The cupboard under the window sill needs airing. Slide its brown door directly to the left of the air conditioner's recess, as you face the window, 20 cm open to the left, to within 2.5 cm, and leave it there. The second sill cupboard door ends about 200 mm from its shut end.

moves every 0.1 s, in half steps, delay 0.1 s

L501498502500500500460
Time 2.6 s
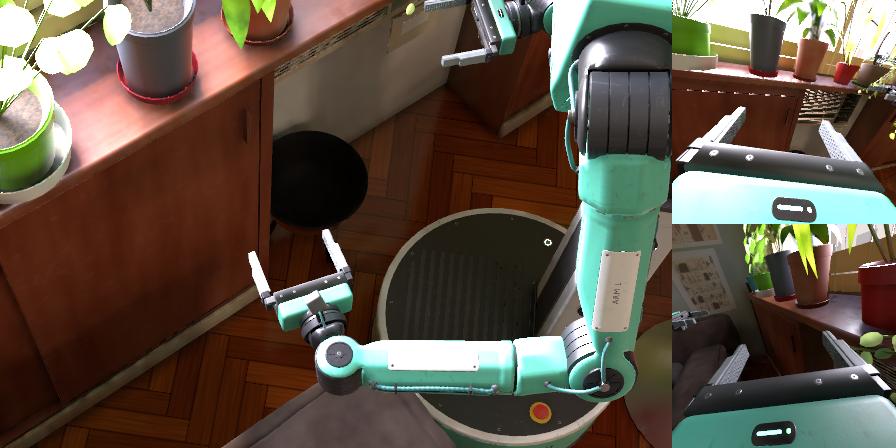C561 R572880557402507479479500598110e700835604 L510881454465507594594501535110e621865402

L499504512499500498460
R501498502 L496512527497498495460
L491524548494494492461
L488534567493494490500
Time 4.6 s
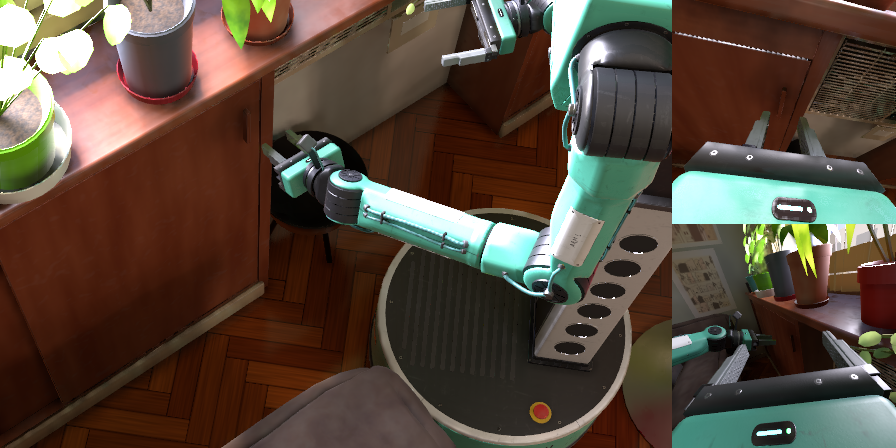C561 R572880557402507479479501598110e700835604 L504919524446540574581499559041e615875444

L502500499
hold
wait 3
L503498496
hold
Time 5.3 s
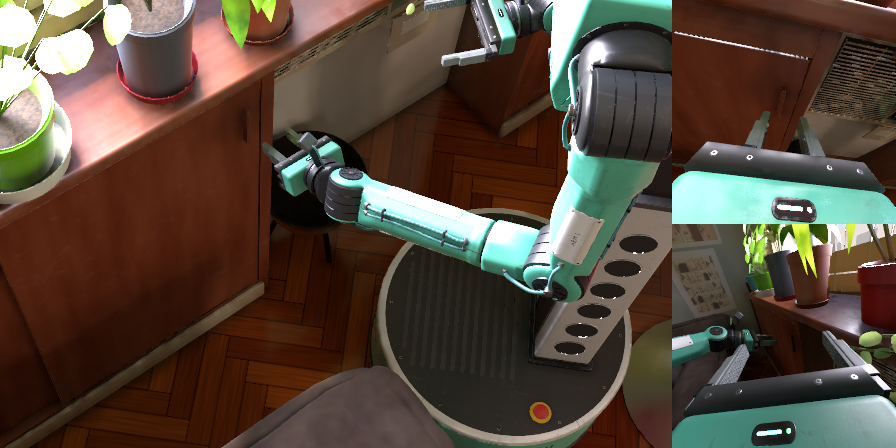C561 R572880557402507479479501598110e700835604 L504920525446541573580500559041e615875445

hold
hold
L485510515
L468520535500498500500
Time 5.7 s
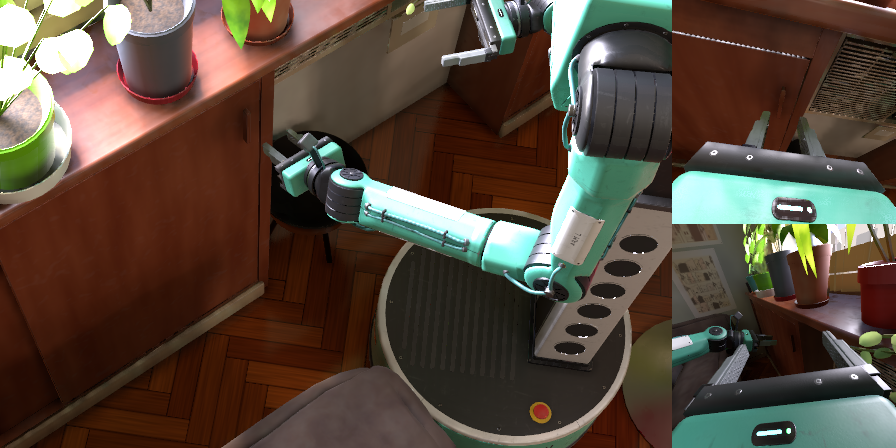C561 R572880557402507479479501598110e700835604 L504920525446541573580500559041e615875445

L455528553
L450534560
L457530552
L469522539
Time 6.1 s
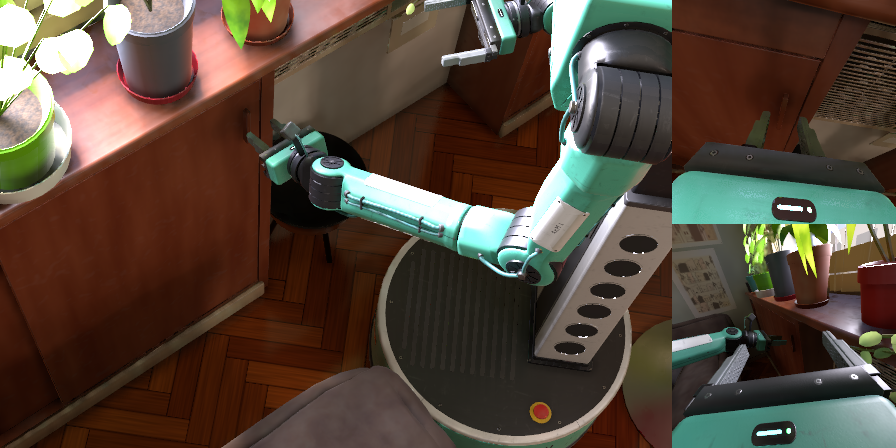C561 R572880557402507479479501598110e700835604 L496926535445541573580500560041e603875453

L481512524
L489506513
L497504506
hold
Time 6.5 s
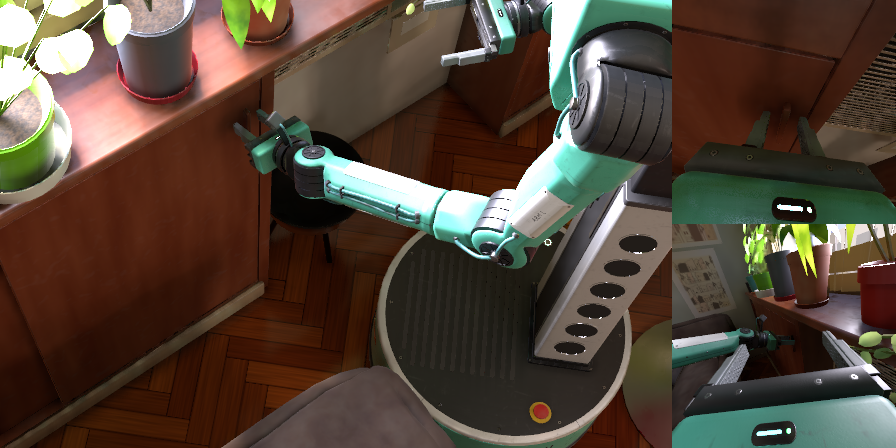C561 R572880557402507479479501598110e700835604 L490930542445541573580500560041e595873458

hold
hold
L501498497500500500460
hold
hold
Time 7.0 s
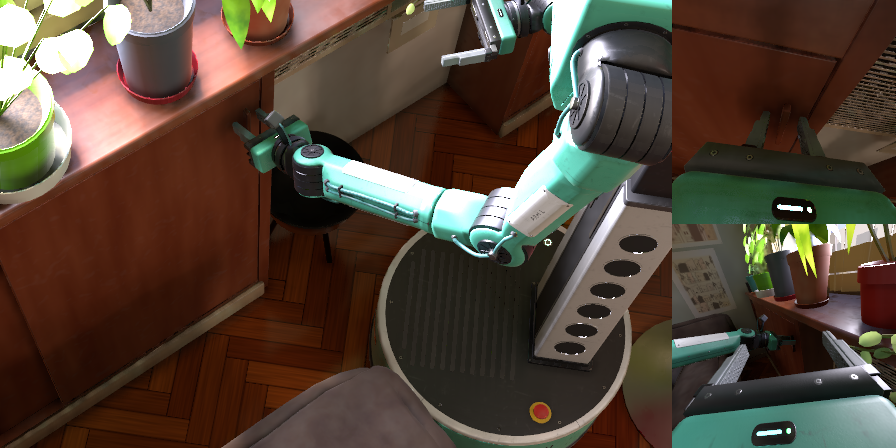C561 R572880557402507479479501598110e700835604 L490930542445541573580500560033e595873459

hold
hold
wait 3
L496498493
L485498485
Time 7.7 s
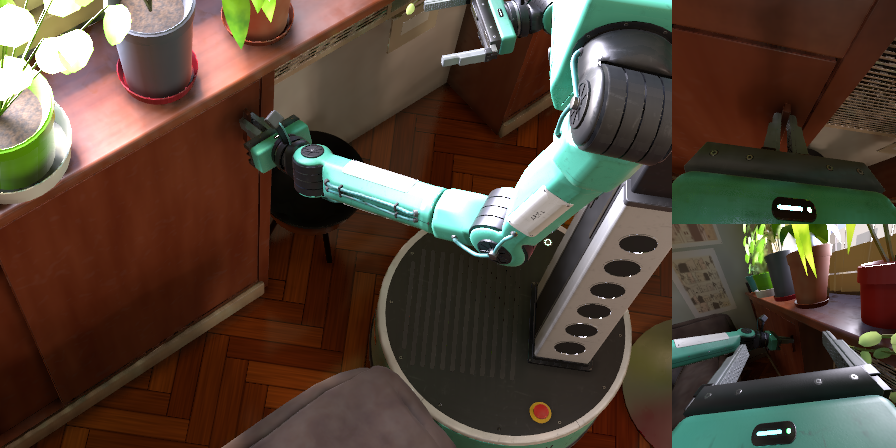C561 R572880557402507479479501598110e700835604 L490930542445541573580500560010e595873459

L467498472
L446498454
L429498442
L420500434
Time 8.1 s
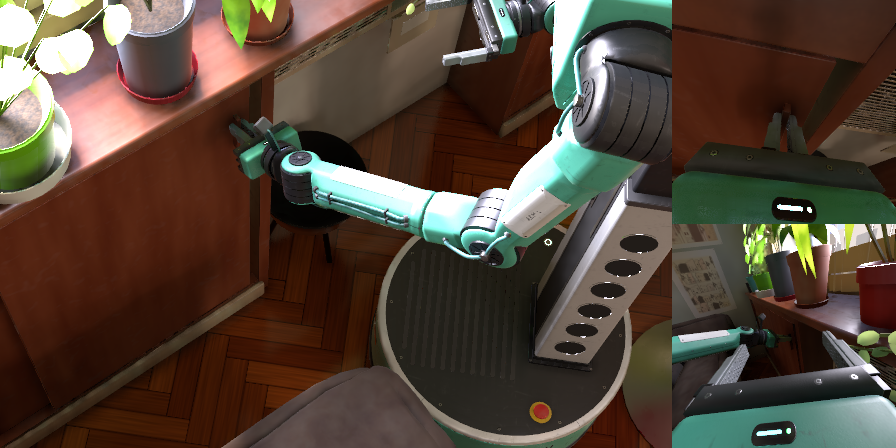C561 R572880557402507479479501598110e700835603 L484930537446541573580500560010e591872457

L416500431
L416500431
L417500433
L417500433
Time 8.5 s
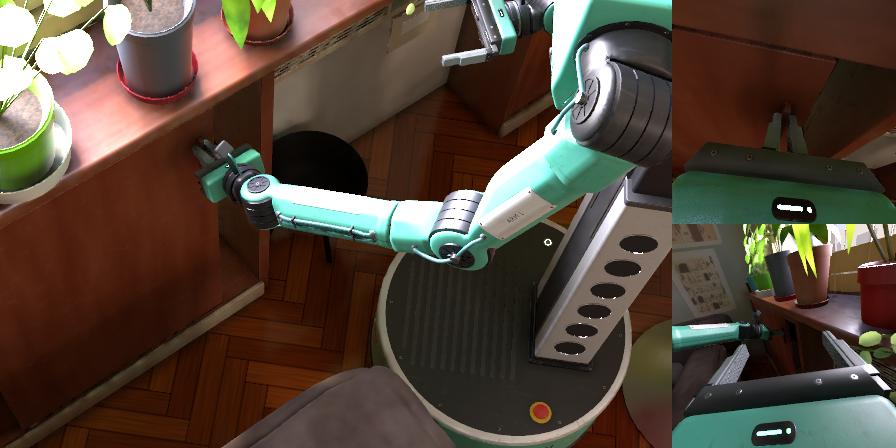C561 R572880557402507479479501598110e700835604 L467930525445540574580500560010e578869455

L424500436
L432500443
L447500455
L463500468
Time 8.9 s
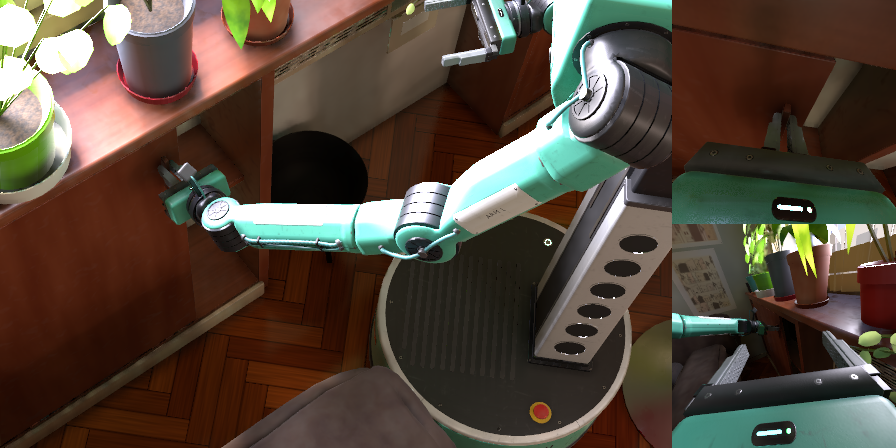C561 R572880557402507479479501598110e700835604 L453929514445540574580500560010e563863454

L477500478
L486500487
hold
hold
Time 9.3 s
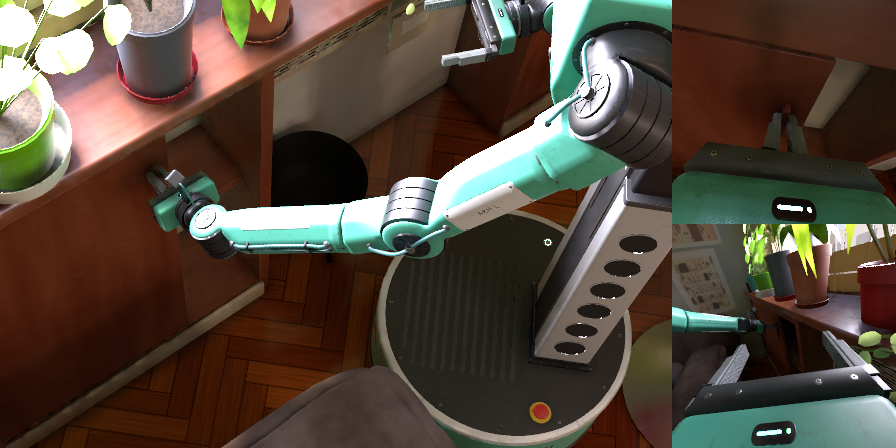C561 R572880557402507479479501598110e700835604 L450929511445540574580500560010e558860454

L495500491497498499540
L498498488497498499540
L506492481499500498540
L519486476500500500540
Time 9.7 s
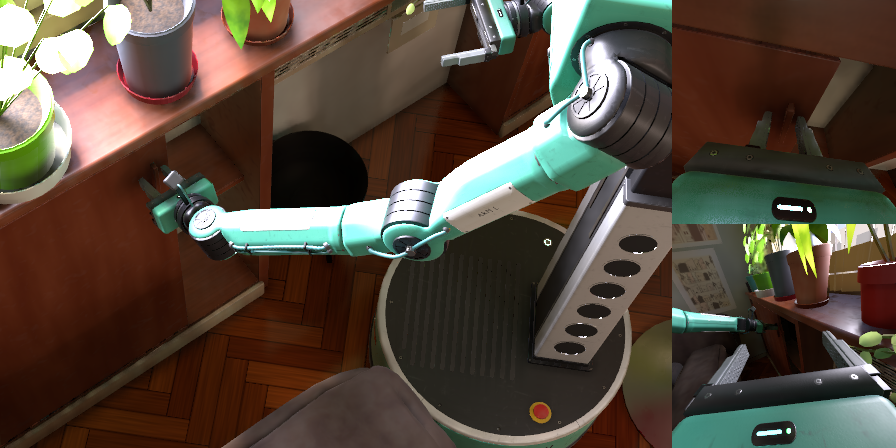C561 R571880557402507479479501598110e700835604 L449929510445541573580500561046e558860453

L536474456501500502540
L549464438500500500536
L556458430
R501498497 L552460432
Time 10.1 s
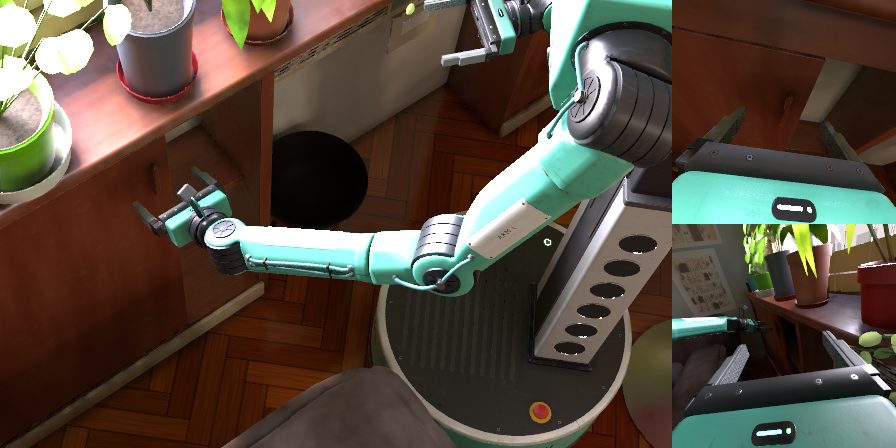C561 R572880557402507479479501598110e700835604 L456925502445541572580500561110e570867442

L544468445
L531476461
L517486480
hold
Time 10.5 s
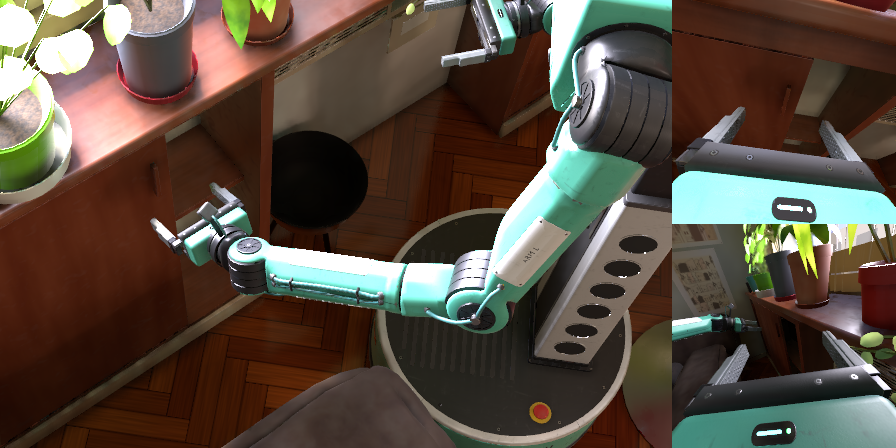C561 R571880557402507479479500598110e700835604 L466918489445541572580500561110e582870430

hold
hold
hold
L502498499501500502500
L502498499
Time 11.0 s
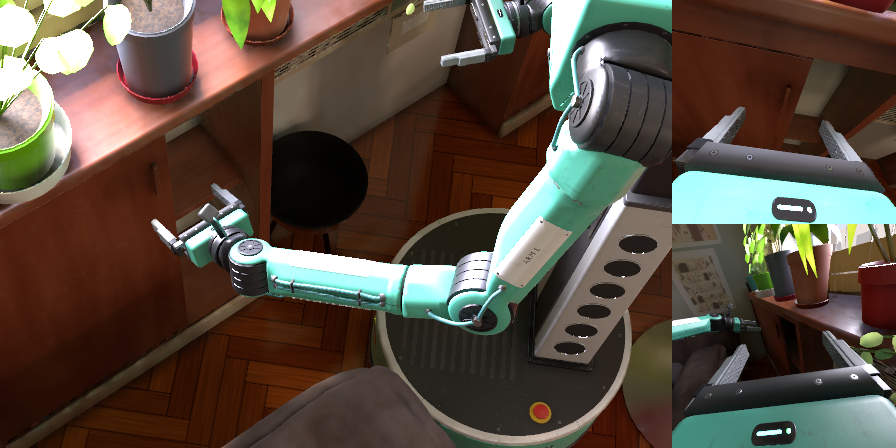C561 R571880557402507479479501598110e700835604 L466918489445541573580500560110e583870429

hold
hold
hold
hold
hold
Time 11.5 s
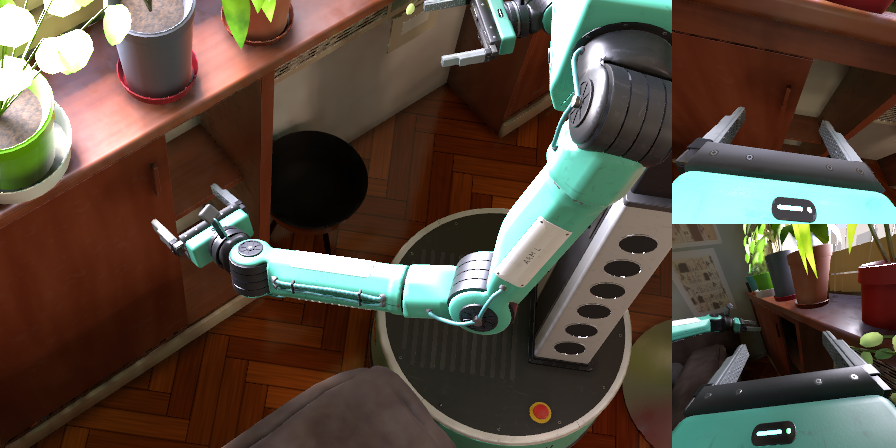C561 R571880557402507479479501598110e700835604 L466918489445540573580500560110e583870429

hold
hold
hold
hold
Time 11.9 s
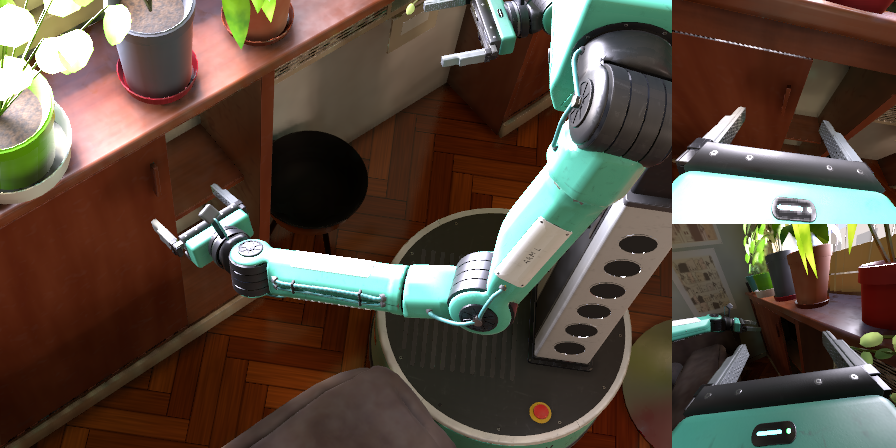C561 R571880557402507479479501598110e700835604 L466918489445541573580500560110e583870429

hold
hold
hold
hold
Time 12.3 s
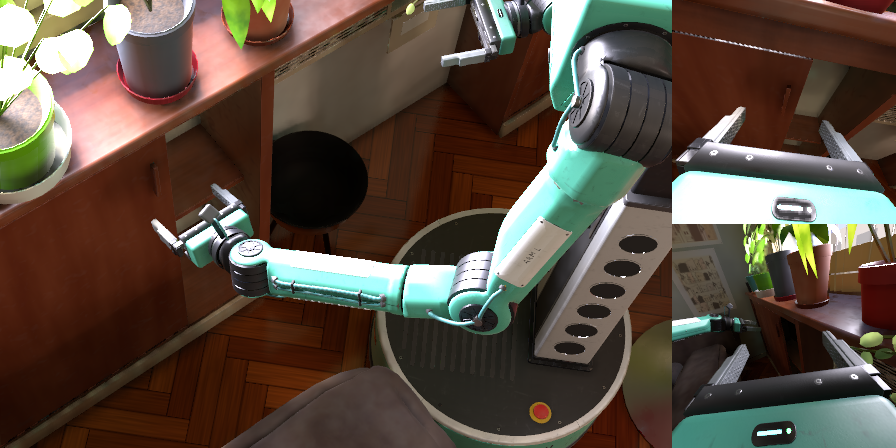C561 R571880557402507479479501598110e700835604 L466918489445541573580500560110e583870429

done
